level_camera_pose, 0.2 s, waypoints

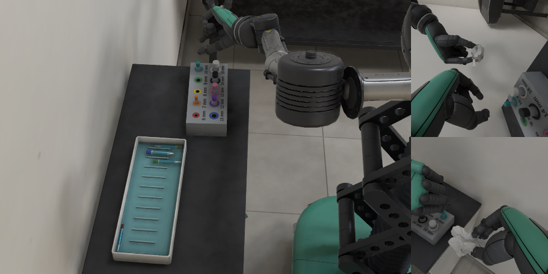R 31 841 1147, 4 93 -36, -99 -1 -13, 8, tips 11 29 125, 25 53 126, 6 52 128, -10 43 56, -22 42 51. L -4 839 1023, -73 67 11, -4 12 -99, 10, tips 15 -29 125, 16 -65 126, 7 -43 73, -10 -41 66, -21 -39 59. Base. Camera 960, 0 75 66, 100 0 0
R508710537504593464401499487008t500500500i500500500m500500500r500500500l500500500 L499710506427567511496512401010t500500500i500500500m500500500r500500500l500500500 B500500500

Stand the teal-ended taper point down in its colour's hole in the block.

R508710537505593464401500487000t505520495i497491497m499489494r500500499 L499710506428568510497511401010t500501500m500500501l501500500 B501500500
